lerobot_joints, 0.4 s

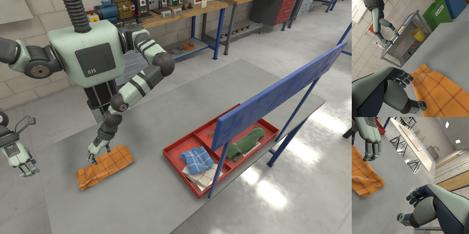R joints 162 37 -45 139 -21 17 -62, 352 -373 170, 0 -1 -100, 100 4 0, 35, tips 13 16 105, 18 63 105, 3 63 105, -11 63 102. L joints 91 2 70 93 33 5 -85, 393 -155 101, -1 -1 -100, -10 99 -1, 55, tips 12 -6 104, 18 -73 106, 4 -73 105, -11 -73 102. Torso joints 835. Base. Camera 928 -123 770, -57 39 -72, 57 82 -1
{"right_j1.pos": 162.0, "right_j2.pos": 36.6, "right_j3.pos": -44.7, "right_j4.pos": 138.7, "right_j5.pos": -21.4, "right_j6.pos": 17.2, "right_j7.pos": -61.8, "right_grip.pos": 43, "right_thumb_x.pos": 12.7, "right_thumb_y.pos": 15.6, "right_thumb_z.pos": 104.7, "right_index_x.pos": 17.5, "right_index_y.pos": 62.6, "right_index_z.pos": 105.1, "right_middle_x.pos": 3.1, "right_middle_y.pos": 63.0, "right_middle_z.pos": 105.5, "right_ring_x.pos": -10.5, "right_ring_y.pos": 63.0, "right_ring_z.pos": 102.2, "left_j1.pos": 90.5, "left_j2.pos": 1.6, "left_j3.pos": 70.5, "left_j4.pos": 93.0, "left_j5.pos": 33.3, "left_j6.pos": 4.8, "left_j7.pos": -84.7, "left_grip.pos": 68, "left_thumb_x.pos": 12.5, "left_thumb_y.pos": -5.5, "left_thumb_z.pos": 104.2, "left_index_x.pos": 17.6, "left_index_y.pos": -73.1, "left_index_z.pos": 105.7, "left_middle_x.pos": 3.7, "left_middle_y.pos": -73.3, "left_middle_z.pos": 105.3, "left_ring_x.pos": -10.9, "left_ring_y.pos": -72.9, "left_ring_z.pos": 102.4, "t1.pos": 835.3, "forward.pos": 0.0, "left.pos": 0.0, "turn_left.pos": 0.0}

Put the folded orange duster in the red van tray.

{"right_j1.pos": 161.4, "right_j2.pos": 36.5, "right_j3.pos": -43.7, "right_j4.pos": 138.5, "right_j5.pos": -21.0, "right_j6.pos": 17.5, "right_j7.pos": -61.1, "right_grip.pos": 43, "right_thumb_x.pos": 12.6, "right_thumb_y.pos": 15.4, "right_thumb_z.pos": 104.5, "right_index_x.pos": 17.1, "right_index_y.pos": 63.5, "right_index_z.pos": 105.0, "right_middle_x.pos": 3.1, "right_middle_y.pos": 62.9, "right_middle_z.pos": 105.5, "right_ring_x.pos": -10.1, "right_ring_y.pos": 63.7, "right_ring_z.pos": 102.5, "left_j1.pos": 90.4, "left_j2.pos": 1.9, "left_j3.pos": 70.4, "left_j4.pos": 92.6, "left_j5.pos": 33.1, "left_j6.pos": 4.3, "left_j7.pos": -85.1, "left_grip.pos": 68, "left_thumb_x.pos": 12.6, "left_thumb_y.pos": -5.8, "left_thumb_z.pos": 104.2, "left_index_x.pos": 17.5, "left_index_y.pos": -72.5, "left_index_z.pos": 105.7, "left_middle_x.pos": 3.7, "left_middle_y.pos": -72.7, "left_middle_z.pos": 105.3, "left_ring_x.pos": -10.9, "left_ring_y.pos": -73.1, "left_ring_z.pos": 102.4, "t1.pos": 835.2, "forward.pos": 0.9, "left.pos": 0.9, "turn_left.pos": 0.0}
